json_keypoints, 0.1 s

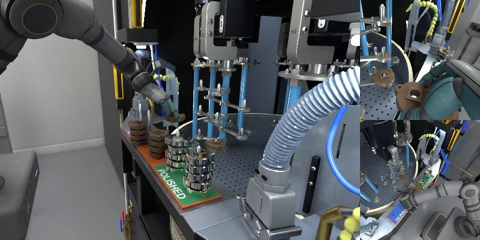R 546 44 981, 54 -3 -84, -6 -100 0, 31, tips 12 10 105, 13 69 105, 6 37 53. Base. Camera 283 -549 1163, 41 86 -29, 90 -43 1
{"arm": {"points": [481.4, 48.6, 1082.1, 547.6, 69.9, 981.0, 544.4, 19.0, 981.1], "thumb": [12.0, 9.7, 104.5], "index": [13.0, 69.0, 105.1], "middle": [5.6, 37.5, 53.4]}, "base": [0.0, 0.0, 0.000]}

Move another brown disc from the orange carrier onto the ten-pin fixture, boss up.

{"arm": {"points": [519.7, 53.4, 1046.6, 582.7, 76.6, 945.5, 585.7, 41.1, 945.6], "thumb": [14.1, 29.9, 101.4], "index": [14.7, 49.1, 101.9], "middle": [5.6, 37.5, 53.3]}}
